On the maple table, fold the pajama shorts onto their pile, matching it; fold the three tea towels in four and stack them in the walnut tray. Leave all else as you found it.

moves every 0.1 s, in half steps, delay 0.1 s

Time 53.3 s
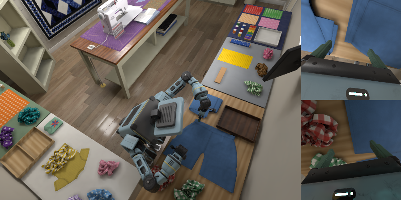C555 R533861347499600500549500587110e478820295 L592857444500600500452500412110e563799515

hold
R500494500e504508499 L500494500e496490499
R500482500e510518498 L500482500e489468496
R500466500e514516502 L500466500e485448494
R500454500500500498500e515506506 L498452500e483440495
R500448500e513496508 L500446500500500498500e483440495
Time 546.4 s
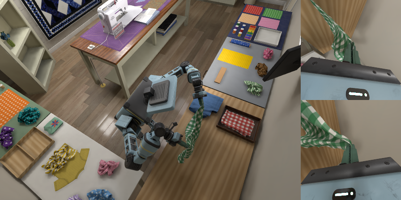C555 R539768340578554468551416481002e449790323 L585804436519554418561428467002e564802553

R479546483506496509500 L505472505521486482500
R479546485504494510500 L507472505521486482500
R479546485503494508500 L507472505520486483500
R480544487503496508500 L505474505520486485500
R482542487503496508500 L505476505518486485500
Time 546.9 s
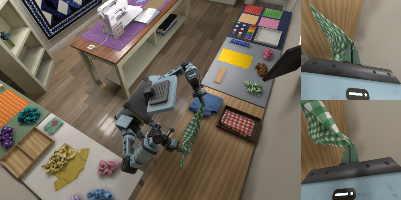C555 R534781336575561474558421481002e441797320 L587797437538564433554426460002e565792545

R486536490503496508500 L505478505516488485500
R489530492503498508500 L505482503514490488500
R489524494503498506500 L503486504513492490500
R493518495 L502490502509494493500e503492483
R495512497500498502500 L500494502505496495500e506502487
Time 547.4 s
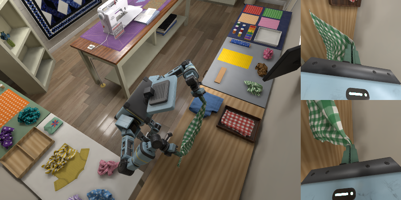C555 R530790333571566478563425480002e436802319 L588791439552567447550426455002e564784539

hold
hold
L500500500
hold
hold
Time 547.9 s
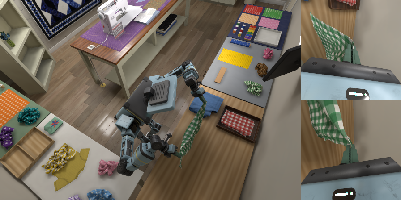C555 R529792333571567478564426481002e435802318 L588791439554567449549426454002e565785537

hold
hold
hold
hold
hold
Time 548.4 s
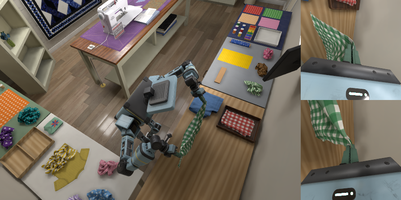C555 R529792333571567478564426481002e435802318 L588791439554567449549426454002e565785537

hold
hold
hold
hold
hold
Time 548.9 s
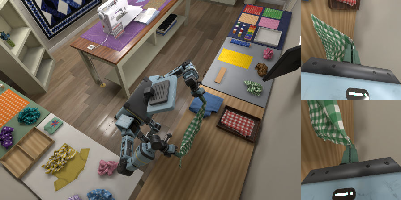C555 R529792333571567478564426481002e435802318 L588791439554567449549426454002e565785537

hold
hold
hold
B492498500
B479496500
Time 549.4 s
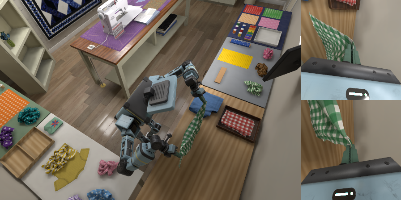C555 R529792333571567478564426481002e435802318 L588791439554567449549426454002e565785537

B464494500
B452493500
B444491500
B442491500
B445491500
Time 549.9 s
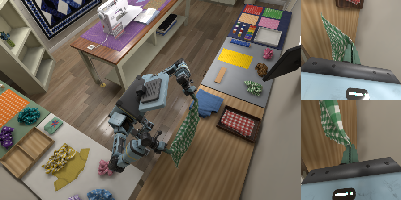C555 R510791339571567478564426481002e416802325 L569791446554567449549426454002e546785544

B453492500
B464494500
B477496500
hold
hold
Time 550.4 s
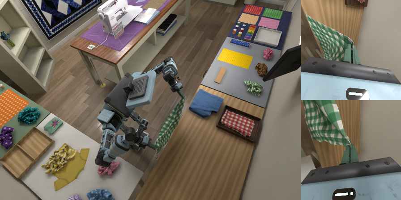C555 R487791348571567478564425481002e393802333 L546790454554567449549426454002e524785552

hold
hold
hold
hold
hold
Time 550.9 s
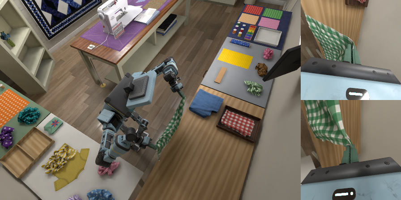C555 R488792347571567478564426481002e394802333 L547791453554567449549426454002e524785552

hold
hold
hold
hold
R498502502 L498504502
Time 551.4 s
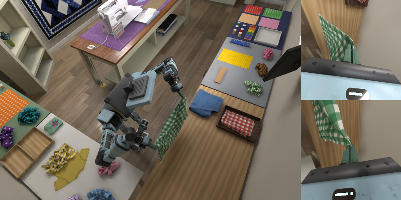C555 R488791347571567478564426481002e394802333 L547791453554567449549426454002e524785552

R495506505 L495508507
R489512508500500502500 L492512513502500502500
R485518510 L489516518
R482524513501500504500 L487522522502500502500
R480528515 L486528525502500502500
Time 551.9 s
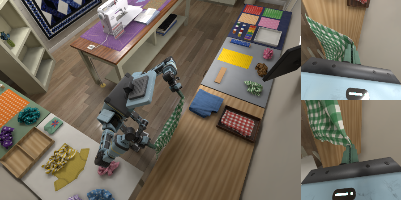C555 R486794349571568478565426480002e392803333 L545793456554568450550427454002e524786554

R480530515503500504500 L486530525503500504500
R480534515503500504500 L484532525
R482536515501500504500 L485536523502500502500
R484536513 L489536520502500502500
R487536508500500502500 L492536515
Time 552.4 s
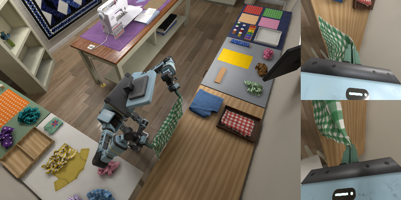C555 R481803353568570479567429480002e386806332 L541802462553570451551428452002e523791561

R493538505 L493538509
R496540503 L497540505e496510513
R498544502 L500544502
R498548500 L500548502
R500554500 L500554502
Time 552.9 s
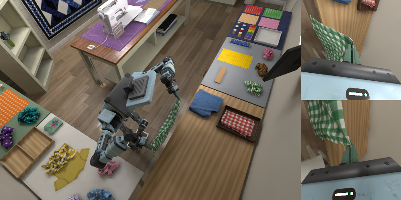C555 R479813354568570479567429479002e381810332 L540812465552570452551429452002e522795565

R502558500 L500558502
R500560502 L500562500500500502500
R500560500 L500562500
R500558500 L500560500
R500556502 L498556500e501520506
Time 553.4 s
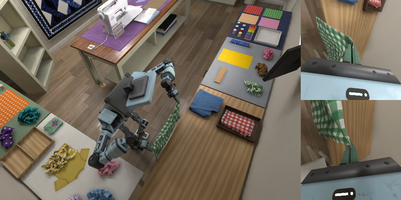C555 R479831354568571479567429479002e375816333 L540830465552571452552429452002e523804567

R500552500 L498550502e499516508
R500544500 L498544502e501518504
R500538500 L500540500e502516500
R502532498 L504532497e502510502
R507528495 L508526497
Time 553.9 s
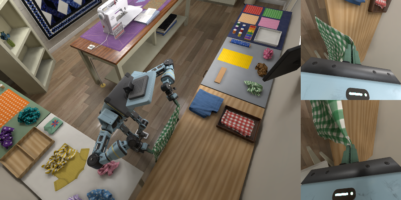C555 R479843354568571479568429479002e373819334 L540842465552571452552429452002e523808568

R515522492 L515522494
R520524489 L520526489
R526522486 L528522485
R532520483 L532520483
R533518481e526502496 L534518482
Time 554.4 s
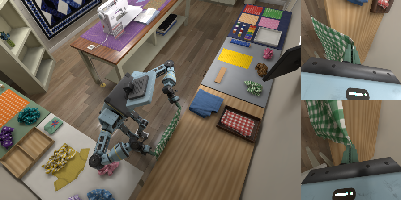C555 R483849352568571479568429479002e375820333 L545848463552571452552429452002e524810566

R535516480 L536518482
R537512480 L537514480
R539512478 L539510478e511498478
R539508478 L539508480e509498480
R537506480 L537506480e509500480
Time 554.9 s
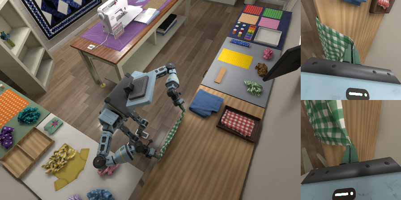C555 R493853346567571479568429479002e383822332 L555852457552571452552429452002e527812561

R535502480 L537504480e509502480
R537504478 L537504480e509502480
R541502477 L541502479e509498478
R545500475 L545500477
R546500472502500500500 L549502474
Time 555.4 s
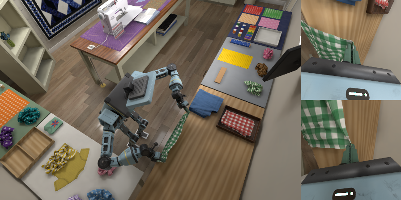C555 R504855340567571479568429480002e392823332 L565854452552571452552430452002e530812555

R548502472 L550502474
R552500471 L552500471
R552500471 L552502471e510500464
R554500471 L554502471e510494460
R554500469 L554500471
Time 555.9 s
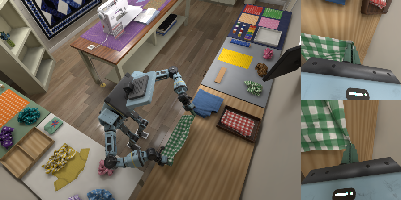C555 R518855332567571480568430479002e406825333 L580854443551571452552430452002e533812544

R554498469 L554498471
R550502472 L552502473
R550500472 L550500474500500498500
R549500474 L547500474
R545500475 L545500477
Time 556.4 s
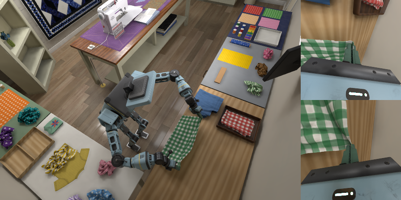C555 R531855325567571480568430479002e417825336 L593854437552571452552430452002e535813534

R541502477 L543500479e502498459
R537500478 L537500480
R533500481 L533500481
R526500486 L528502485
R522500488 L522500488
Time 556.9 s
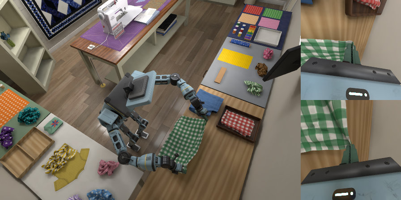C555 R542855319568571480568429479002e428825341 L604855431552571452552429452002e535814523

R515498492 L515498492
R509500494 L509500494
hold
hold
R500500500 L500500500
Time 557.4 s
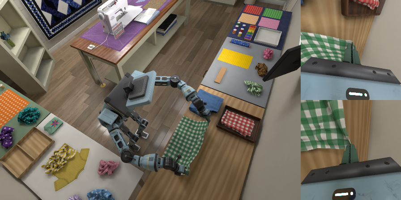C555 R546855317568571480568429479002e433824343 L608855429552571452552429452002e535815519

hold
hold
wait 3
R504500497 L504500499
R506500497 L510500496
R512498496 L515500496
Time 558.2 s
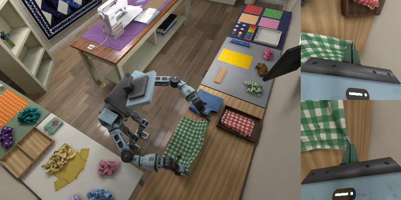C555 R546855316568571479568429479002e433824343 L608855429552571452552429452002e535815518

R513500492 L519500493
R515500494 L523500494
R513500494 L523500494
R511498494 L520498497
R507500495 L512498498
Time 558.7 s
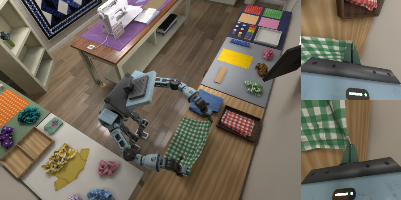C555 R550855315568571480568429479002e438824347 L614855427552571452552429452002e534816511

R500500500 L502500502
R493500505 L493500505
R481500509 L483500511
R474500512 L476500516
R468500517 L469500519e505486546
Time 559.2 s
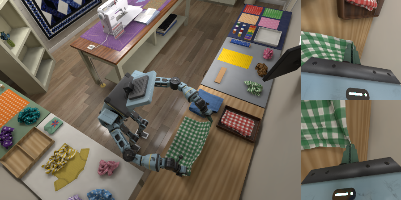C555 R547855316568571479568429479002e434824344 L612855429552571452552429452002e535816516

R465500520 L465498520
R461500522 L461500522
R461500522 L459500523
R461500520 L461500522
R461500520 L461500520
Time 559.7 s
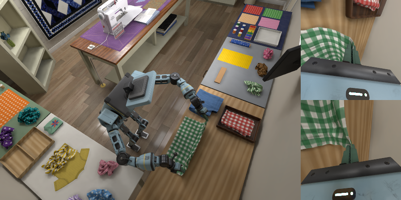C555 R537855322568571479567429479002e423825338 L601854435552570452552429452002e535814529

R459506523 L461506520
R457512523e457498485 L457512523e496496541
R453520526 L453520526e493498546
R450524528 L450524528
R448530529 L448530529
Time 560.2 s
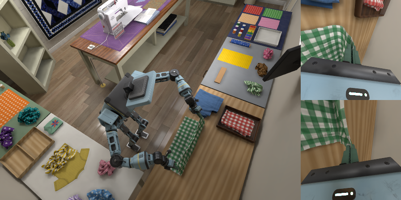C555 R525859328568571479567429479002e410826334 L589858441552570452552429452002e534814540

R450534528 L448536529
R453532526 L453532526
R461528522 L459528521
R472522515 L470522515e495504519
R482516511 L481514509
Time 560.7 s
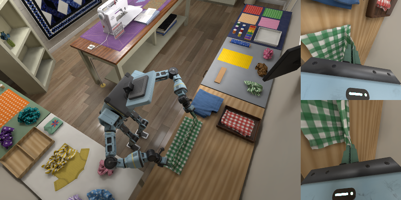C555 R513867335568571479567429479002e400829333 L578866448552570452552429452002e532818549

R491508506 L493508505
hold
L500500500
hold
hold
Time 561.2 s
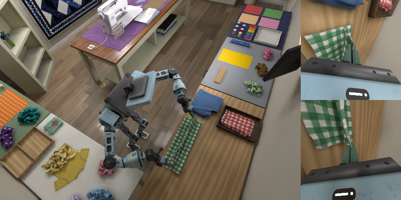C555 R512868335568571479568429479002e398829333 L577867448552571452552429452002e532818549

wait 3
R495508505 L491510507
R487520510 L482520515
R478534516 L472534525
R475542520 L462542530
R475544520 L464544528
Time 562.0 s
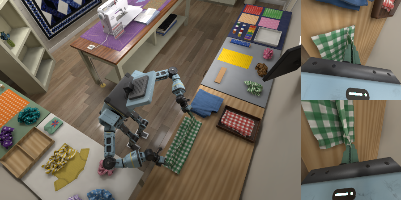C555 R509873338568571479568429479002e395831333 L572872452552570452552429452002e530821554

R479542518 L469542523e491514522
R483538511 L479538518
R489534508 L485532510
R493530505500500498500 L491530507498502500500
R493530507499498496500 L491530507498502498500
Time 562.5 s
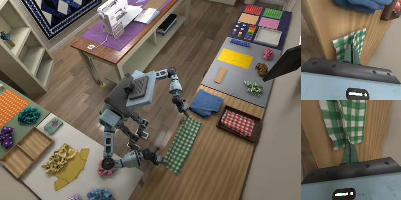C555 R504882341568571479568429479002e393834333 L566882457552570452552429452002e528825558

R493526505 L493528505
R494524503499500496500e498504502 L494522503497500496500
R496518503 L496516503e494520503
R498512502 L498512502e495520505
R498506500
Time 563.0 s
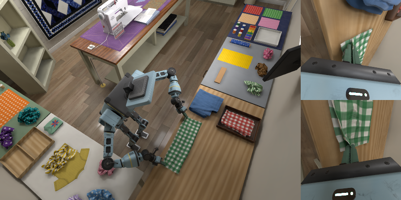C555 R503889342570568479565427480002e391836334 L564888458553568450550427453002e527829559

L500500500
hold
hold
R500500500498500500504 L500500500500500500510
L500500500500500500504
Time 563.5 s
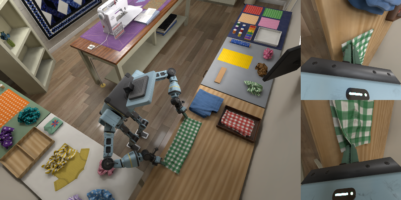C555 R503890342570568479565427480002e391837334 L564889458553568450550427453002e527831560

R500500502500500500507 L500500500500500500505
R500498500 L500498500
R500496500500500500508 L500496500500500500511
L500496500
R500496500500500500506 L502496500500500500506
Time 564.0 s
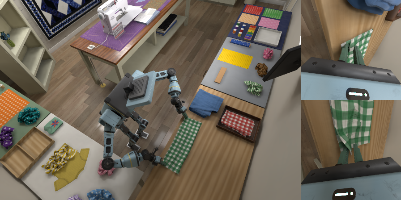C555 R503889343570568479565427480017e391837334 L564888458553568450550427453017e527831560

R502494500 L502494500
R502494500500500500503 L500494500500500500503
R500494500 L500494500
R498494500 L500494500
R496492501 L498494502
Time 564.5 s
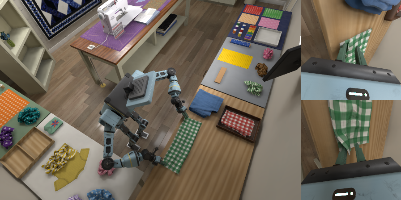C555 R503888342570568479565427480026e391836334 L565887458553568450550427453026e527830560

R490492502 L493492507
R483492505 L488490512
R477490506 L484490517
R473488508 L483488519
R473488506 L479488520
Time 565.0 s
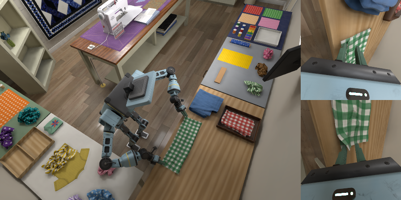C555 R499885343570568479565427480026e388835333 L562885461553568450550427453026e526829563

R475488508 L479486518
R479486509 L480486513
R483484511 L483484509502500500500
R485484510499498504503 L483484507504502501503
R488482516497494509500 L482482503508506501500
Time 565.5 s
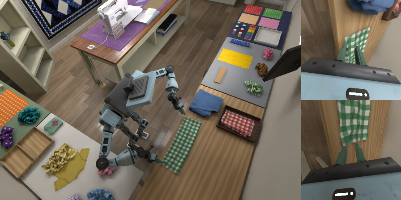C555 R492881346569569479566428481029e382832333 L556880465553569451550428452029e523827568

R491478520496492511503 L480480499511508502500
R493476521496492513500 L479478495514510502500e509476491
R494478525496490515503 L477476494516512501506e512472484
R497476529495488517500 L476476492519516503500
R497478529493486519504 L474478492519516503504
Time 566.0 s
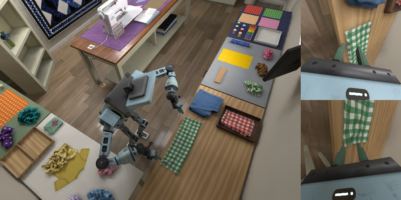C555 R490875353562576482576436490035e385829333 L550874464547576455545436438035e525821565

R498478529493484521500 L474476490519518503500
R501480532495484521503 L474480488521518503503
R503482530495484521500 L473482486521518503500
R503488530495484521503e542484499 L471486486519518503503
R507492529497482521500 L472490488516518501500
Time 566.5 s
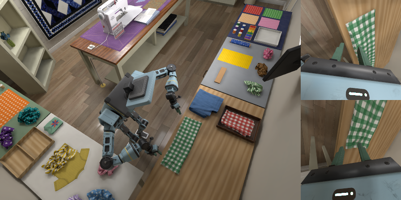C555 R491870360550585486587450504045e393827332 L543869461539584462536449422045e528817559

R509494529497482519503 L472494488514518500500
R511498531497482519500 L469498485514518500500
R513502532497482519500 L467502483514518500505
R518504536497480519500 L462502480514520500500
R520504539499476520505 L458502476514522498503
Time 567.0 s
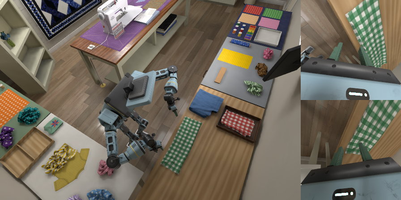C555 R494869370534593491592468523048e409824334 L534868457532589469519462410050e532813549

R523504545499474520500 L453504473514522498500e512482446
R526502547499472520503 L451504471516524497500e511482440
R528504550499472520500 L448504468516524497500e512488437
R529506552501470522503 L446506468516524499505e510492434
R529504552503470522500 L446504466516526499500e505488428
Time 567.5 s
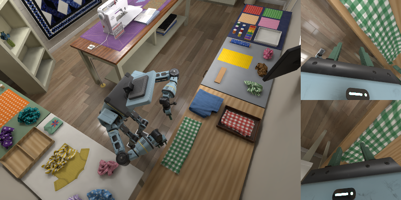C555 R501871383516599498587487547059e428824340 L520870449528593476498475403058e535810533

R533496552503470520500 L446500464514526498503
R531506554505468519500 L444508464514526498500
R531504554505468519504 L446506466514524498500
R531502552507470517500 L448504466512524500500
R530502550506472515500 L450502465512524500504
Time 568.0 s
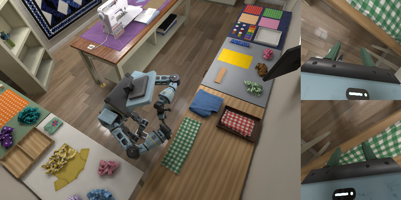C555 R509871397497600505572499570063e446823352 L505871439524595482474488404061e534808513

R528502546508474515500 L452504467512522500500
R525502543508476513504 L457504470510520498500e484492440
R522502539508480511500 L461504474508518499500e486490452
R522500535508482511500 L466502477508516501500
R519500529506484509500 L471502480506512501500
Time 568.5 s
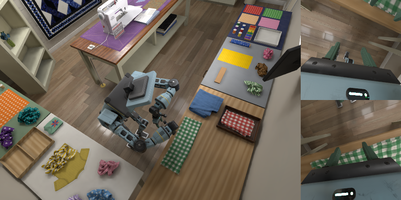C555 R516871407485598510556500583067e456824363 L495871432522596486458497409065e531807500

R514502524505486507500 L475502484504510499503
R508502515503490504500 L484500488502508500500
R506500509502494502500 L491500491502506500500
hold
R502500502 L498500498
